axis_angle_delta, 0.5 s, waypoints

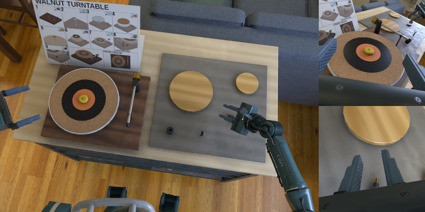R 552 -295 92, 42 63 -65, 90 -26 34, 32. L 440 398 236, 55 -80 -24, -82 -57 0, 108. Base. Camera 195 -79 1137, 31 4 -95, 14 -99 0

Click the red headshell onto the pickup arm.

right position: -1.1 -6.3 -3.7; rotation: 0.28 0.66 -0.69 28.4; gripper: 2.8
left position: 0.0 0.0 0.0
